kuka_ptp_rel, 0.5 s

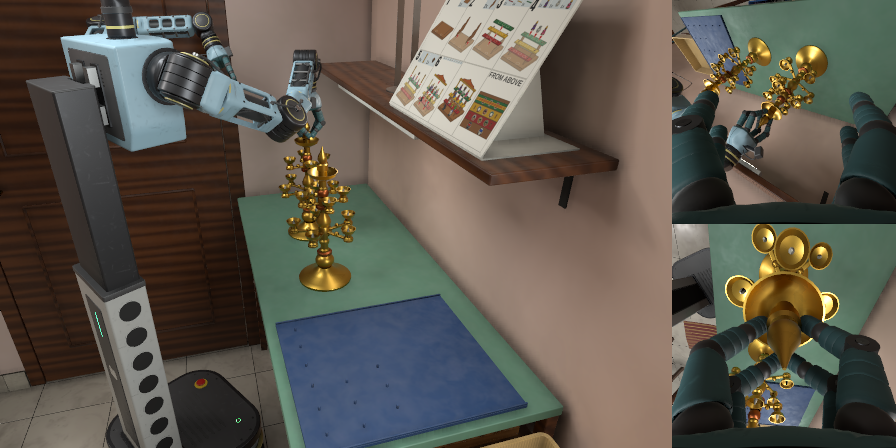R joints 59 6 -42 71 42 -113 59, 551 -72 358, 0 0 -100, 95 -32 0, 23, tips 19 -20 131, 19 20 131, -19 6 126, -19 -6 126. L joints 116 67 -111 103 132 -72 -95, 460 201 486, -2 -59 -81, 56 66 -50, 112, tips 19 66 131, 19 -66 131, -19 -66 131, -19 66 131. Torso joints 915. Base. Camera -424 -1176 782, 63 63 -45, 71 -71 -1

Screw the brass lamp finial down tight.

R: PTP_REL {A1 5.22, A2 5.50, A3 -11.20, A4 1.77, A5 13.01, A6 4.90, A7 33.22}
R: GRIP(8.0)
